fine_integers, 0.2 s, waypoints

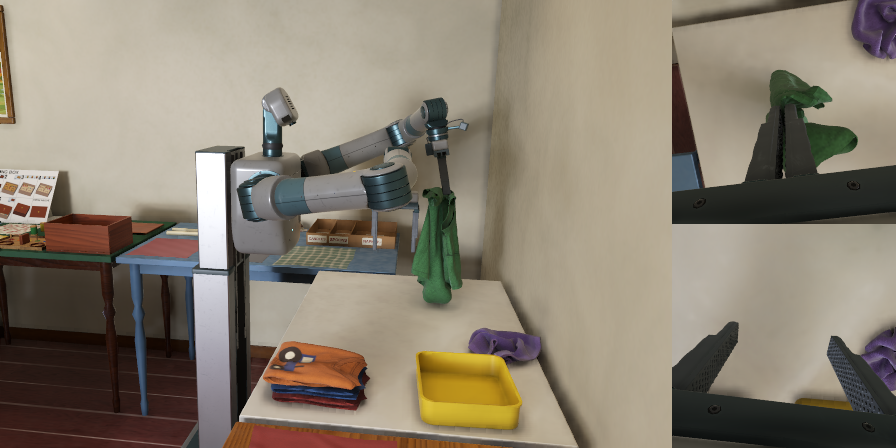R 450 -122 1041, 0 0 -100, 100 0 0, 101. L 607 88 1181, 20 0 -98, 1 -100 0, 4. Base. Camera 480 -1741 1472, -12 97 -22, 99 13 2
44998,-12248,104077,22180,22224,10,10101,60656,8809,118066,-31235,-86,-3217,429,0,0,0

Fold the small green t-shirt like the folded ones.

45019,-12302,106591,22175,22215,-15,10101,60664,8848,120674,-31222,-79,-3224,257,-11,-2,0
